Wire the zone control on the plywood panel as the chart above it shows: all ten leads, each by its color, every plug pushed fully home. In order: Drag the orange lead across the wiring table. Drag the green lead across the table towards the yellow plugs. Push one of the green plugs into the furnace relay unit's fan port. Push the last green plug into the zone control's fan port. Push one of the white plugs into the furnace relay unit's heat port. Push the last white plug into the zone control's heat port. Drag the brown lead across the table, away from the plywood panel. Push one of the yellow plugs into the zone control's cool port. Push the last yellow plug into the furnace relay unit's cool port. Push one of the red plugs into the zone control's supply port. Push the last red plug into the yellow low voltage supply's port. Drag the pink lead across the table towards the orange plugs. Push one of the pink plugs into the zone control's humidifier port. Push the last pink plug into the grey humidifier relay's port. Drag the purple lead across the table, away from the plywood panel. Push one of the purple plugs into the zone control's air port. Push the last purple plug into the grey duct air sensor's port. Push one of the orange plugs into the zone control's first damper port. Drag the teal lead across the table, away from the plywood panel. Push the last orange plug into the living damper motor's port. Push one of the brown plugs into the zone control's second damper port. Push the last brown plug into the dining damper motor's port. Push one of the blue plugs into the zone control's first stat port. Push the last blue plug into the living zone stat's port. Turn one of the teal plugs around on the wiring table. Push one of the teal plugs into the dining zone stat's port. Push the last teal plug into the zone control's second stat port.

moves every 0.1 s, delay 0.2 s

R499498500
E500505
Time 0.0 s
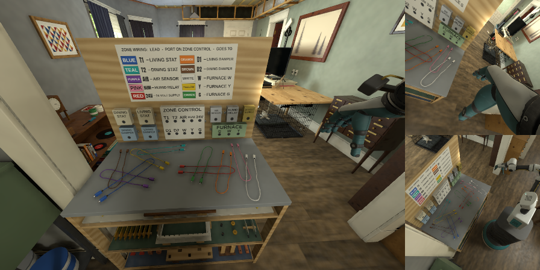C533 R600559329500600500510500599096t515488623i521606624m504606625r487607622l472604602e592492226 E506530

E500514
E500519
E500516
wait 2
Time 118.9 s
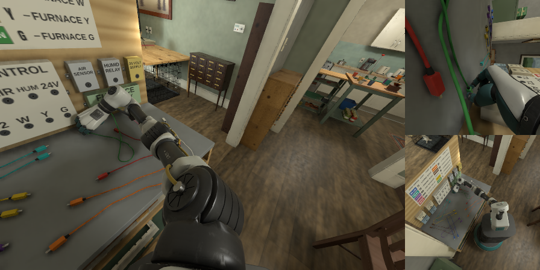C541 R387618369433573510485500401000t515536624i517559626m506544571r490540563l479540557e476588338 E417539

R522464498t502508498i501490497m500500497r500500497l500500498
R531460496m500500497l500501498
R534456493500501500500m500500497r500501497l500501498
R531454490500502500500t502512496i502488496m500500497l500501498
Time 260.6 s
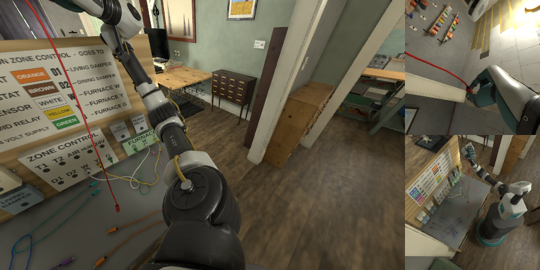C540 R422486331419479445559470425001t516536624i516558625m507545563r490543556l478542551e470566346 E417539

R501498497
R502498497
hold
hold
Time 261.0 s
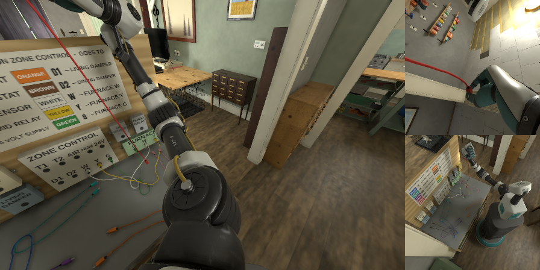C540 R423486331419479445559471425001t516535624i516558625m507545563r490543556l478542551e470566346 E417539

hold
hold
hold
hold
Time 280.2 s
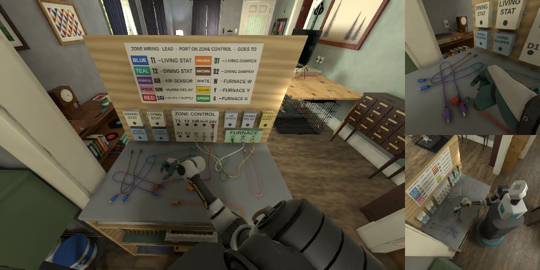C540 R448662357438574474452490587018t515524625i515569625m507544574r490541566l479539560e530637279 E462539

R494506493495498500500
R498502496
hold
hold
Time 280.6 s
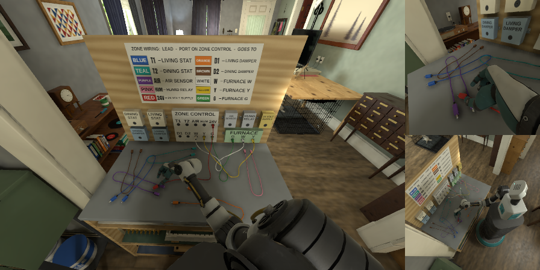C540 R445666353439570463448500586018t515524625i515569625m507544574r490541566l479539560e526637280 E462539

hold
R496503495500501500500
R493507490500502499500
R491511486500503499500
R491511487500503499500
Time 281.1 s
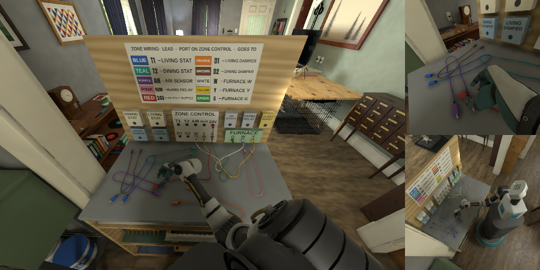C540 R444667353439570464448500586018t515524625i515569625m507544574r490541566l479539560e526637280 E462539

R492512490500502500500
R493512493
R495510496
R497507498
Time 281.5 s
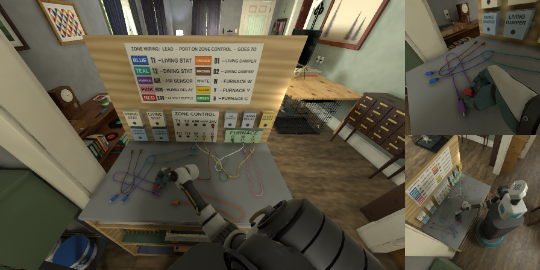C540 R441671349439571466451500587018t515524625i515569625m507544574r490541566l479539560e523638274 E462539

R498504499
R499502499
hold
hold
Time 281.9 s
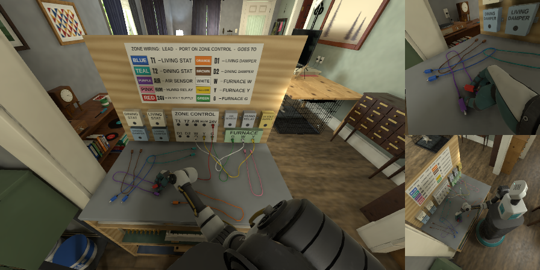C540 R440675348438571466451500587018t515524625i515569625m507544574r490541566l479539560e521638274 E462539

hold
hold
Rt499501500i499501500
hold
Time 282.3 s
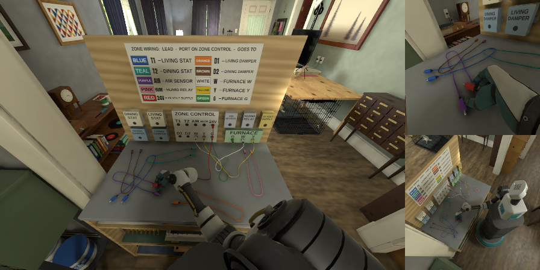C540 R440675348438571466452500587017t516524625i515569625m507544574r490541566l479539560e521638274 E462539

hold
hold
R498499500
R497497502
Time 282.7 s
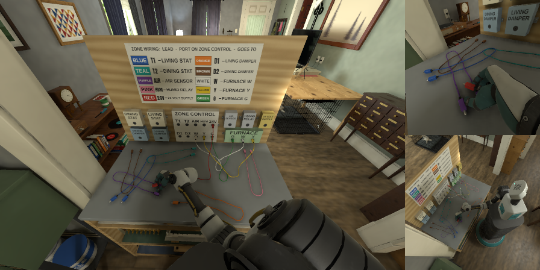C540 R440675348438571466452500587017t515524625i515569625m507544574r490541566l479539560e521638274 E462539

R496495503
R496495503
R497496501
hold
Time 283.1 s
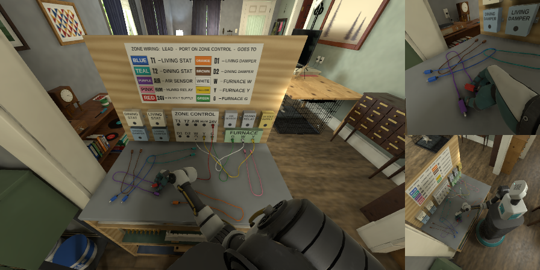C540 R439674349438571466451500587017t515525625i515569625m507544574r490541566l479539560e521638274 E462539

R499498499
hold
hold
Rt500506500i500495500
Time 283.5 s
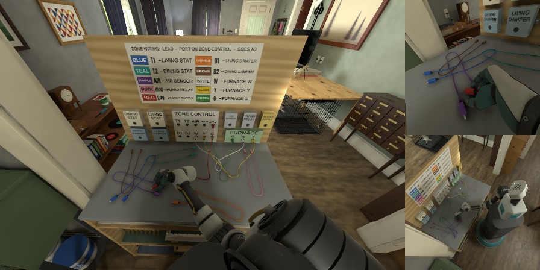C540 R439674349438571466451500587017t515525625i515570625m507544574r490541566l479539560e520637275 E462539

hold
Rt500505500i500495500
Rt500505500i500495500
Rt500505500i500495500
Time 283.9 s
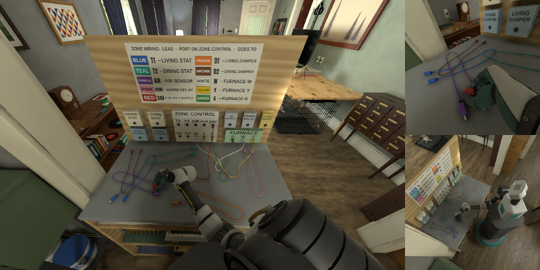C540 R438674349438571466451500587011t515529625i515566625m507544574r490541566l479539560e520637275 E462539

Rt500505500i501495500
Rt500505500i501495500
Rt500501500i500498500
Rt501510497i501490497m500500499r500500499l500500499
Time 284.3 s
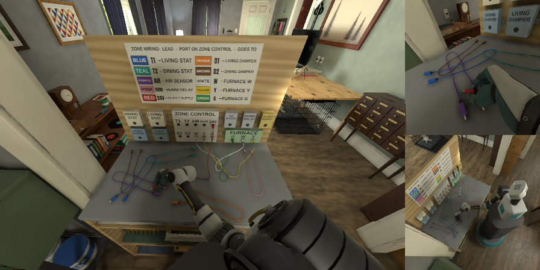C540 R438674349438571466451500587003t515534625i515561626m507544574r490541566l479539560e520637275 E462539

Rt502518494i503482494m500500497r500500497l500500497
Rt502522491i504478491l501500497
Rm500500497r500500497l501501497
R501495500m500500497r500500497l501501497
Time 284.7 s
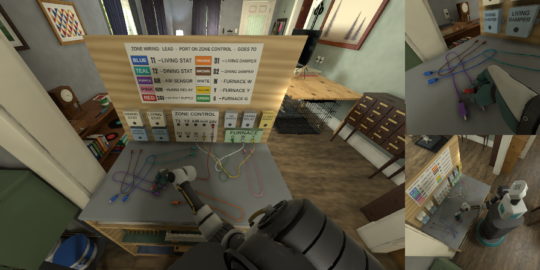C540 R438674349438571466451500587001t515536625i516559626m507544573r490541565l479539558e520637275 E462539

R503487501t503521492m500500497
R509479505500502500500m500500497r499500497l500500498
R517475510500505499500
R529474516500509498500m500500497r500501497l500500498
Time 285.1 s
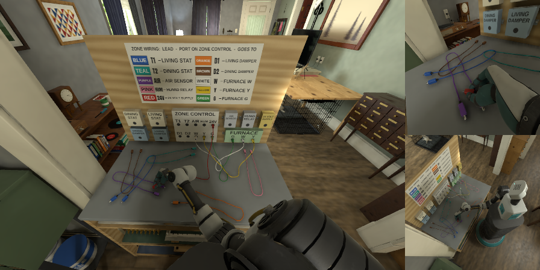C540 R439672350438571466451500587000t514536624i516558626m507544569r491541561l479540555e520637275 E462539

R539474521500513497500
R547475524501517496500m500500497r500501498l500501498
R549477523501519496500
R548477521502520496500m500501498r499501498l500501499
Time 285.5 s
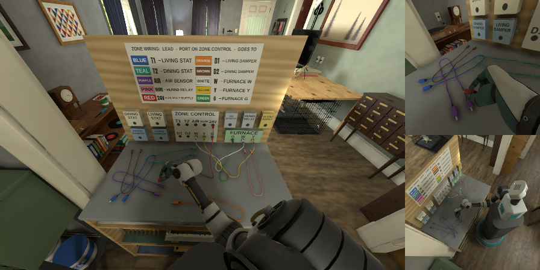C540 R449663356437572472461501592000t514536624i516558626m507544566r490541558l479540552e528638276 E462539

R547477519502520496500
R546477518503521496500
R547478517503521496500
R547477517503521496500
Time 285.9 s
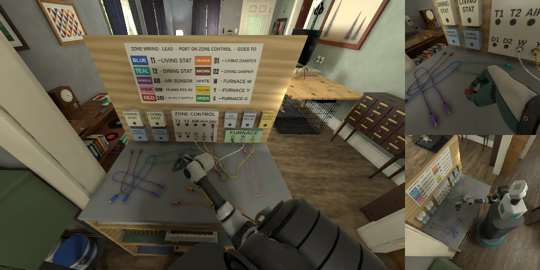C540 R467655365436576490486501599001t514536624i516558626m507545563r490542556l478541551e541638277 E462539

R547478516503520497500
R546478515504520497500
R546479513504520497500
R545479513505521497500
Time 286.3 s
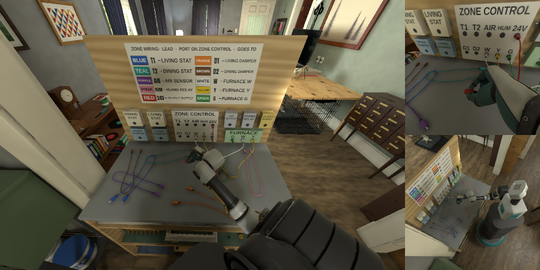C540 R486647372439579510513497599001t514536624i516558626m507545563r490542556l478541551e554635278 E462539

R544481513505521497500
R544481512505521497500
R544482512506520497500
R544484513506520497500
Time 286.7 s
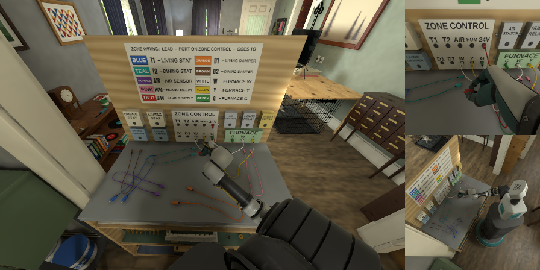C540 R503639378447579530539491592001t514536624i516558626m507545563r490542556l478541551e567630281 E462539

R545487515506520498500
R546490518506521498500
R548494521506521498500
R548496523507520499500
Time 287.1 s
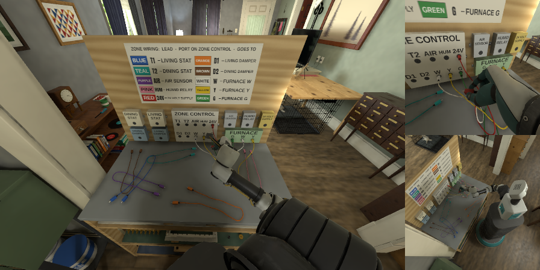C540 R521633384460578548560483578001t514536624i516558626m507545563r490542556l478541551e578622284 E462539

R550499524507520499500
R552499523507520500500
R553500522507519500500
R554499521508518500500
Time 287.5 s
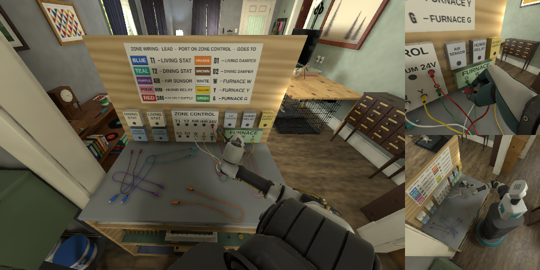C540 R541632393476573563578476557001t514536624i516558626m507545563r490542556l478541551e586613289 E462539

R554499520508518500500
R554498518507518501500
R555497516507518501500
R555495516508516501500
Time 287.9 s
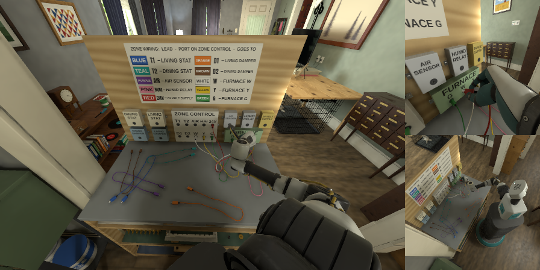C540 R562632402492567574590472535001t514536624i516558626m507545563r490542556l478541551e590606293 E462539

R555494516508515501500
R551492516507513502500
R544492513506511502500
R535492509505509501500
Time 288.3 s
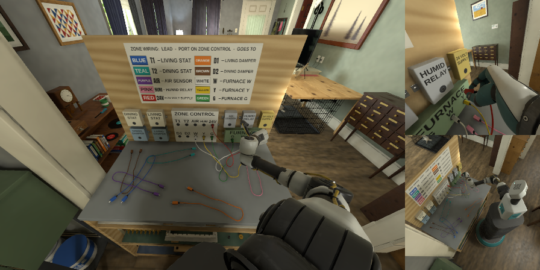C540 R584631409508559580595472512001t515536624i516558626m507545563r490542556l478541551e591601296 E462539

R528493506504507501500
R518493504503505501500
R508496501
hold
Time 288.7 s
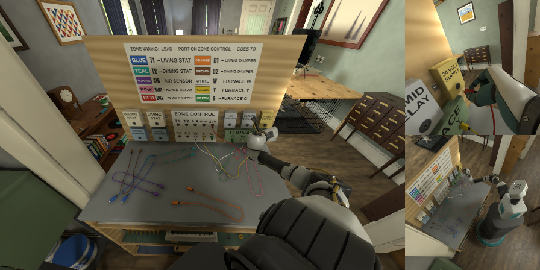C540 R599628413517554583596474498001t515536624i516558626m507545563r490542556l478541551e591599299 E462539

hold
R499498499
hold
hold
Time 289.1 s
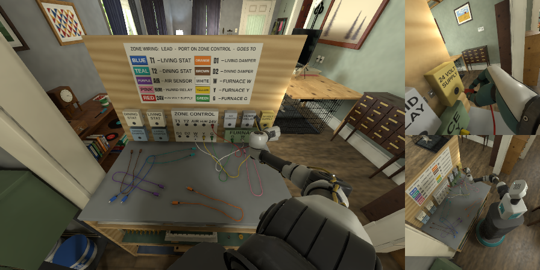C540 R602628414518553583597474495001t515536624i516558626m507545563r490542556l478541551e591599299 E462539

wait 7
R499498502499502500500t503525490i504477490r500501500l500501500
R498498505499504500500
R498498508499506500500i504476489
R497498508498506499500
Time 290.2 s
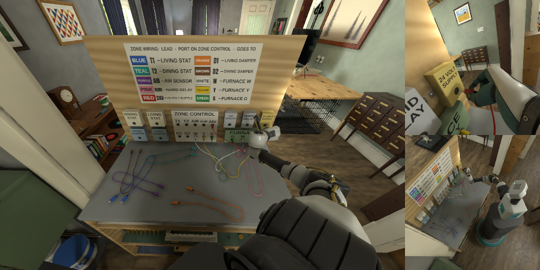C540 R602628414519553582596474494000t514536624i516558626m507545563r490543556l478542551e590599299 E462539

R497498508
R498498506
R499498505
R500498505501501500500
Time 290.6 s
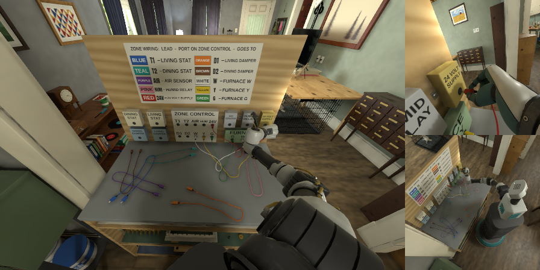C540 R601628417524555580596474489000t514536624i517558626m507545563r490543556l478542551e582606303 E462539

R499498505501502500500t505525489
R498498505501504500500
R497499505501504500500
R497499506502505500500
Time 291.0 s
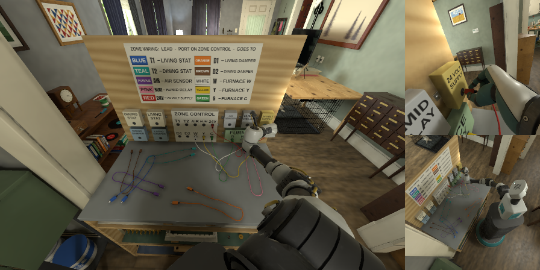C540 R601628420526554580596474487000t513537624i517558626m507545563r490543556l478542551e578607305 E462539

R497499507502504500500
R497500507501504500500t507524490
R497500506501502500500
Rt509523491
